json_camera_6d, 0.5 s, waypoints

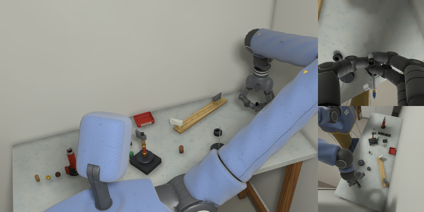R 412 10 1633, 5 77 63, 92 20 -33, 3, tips 0 -15 159, 15 14 161, -15 7 159. Base. Camera 1211, -5 -77 -64
{"arm": {"position": [0.412, 0.010, 1.633], "rotation": [0.380, -0.601, 0.703, 0.923, 0.202, -0.327], "gripper": 0.003, "thumb": [0.000, -0.015, 0.159], "index": [0.015, 0.014, 0.161], "middle": [-0.015, 0.007, 0.159]}, "base": [0.000, 0.000, 0.000]}

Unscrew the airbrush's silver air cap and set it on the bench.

{"arm": {"position": [0.436, 0.034, 1.753], "rotation": [0.808, -0.410, 0.422, 0.586, 0.492, -0.644], "gripper": 0.000, "thumb": [0.000, -0.012, 0.158], "index": [0.015, 0.006, 0.157], "middle": [-0.015, 0.006, 0.158]}, "base": [0.000, 0.000, -0.001]}
